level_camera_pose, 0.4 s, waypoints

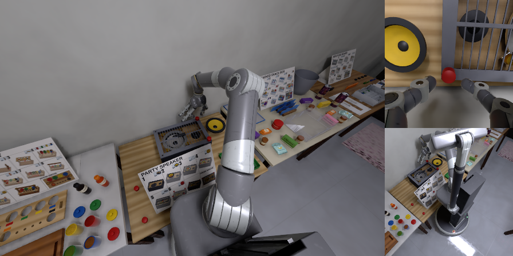R 38 726 739, -1 100 0, -93 0 -37, 42, tips 0 -34 176, 30 125 157, 0 31 179, -30 125 157. Base. Camera 940, 0 77 64, 100 0 0
R509681435499600500407500463042t500500500i500500500m500500500r500500500 B500500500

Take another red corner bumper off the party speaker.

R509689435500600500407500462043
